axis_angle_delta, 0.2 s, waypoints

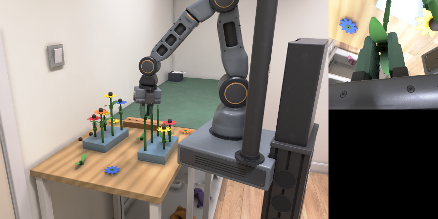R 352 143 189, 6 8 -99, -66 -75 -10, 15. Base. Camera -246 964 544, 50 -81 -31, -85 -53 1

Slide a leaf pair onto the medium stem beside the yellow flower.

position: -0.2 -0.2 -0.4; rotation: 0.78 -0.63 0.00 2.5; gripper: 1.5
base: 0.0 0.0 0.1
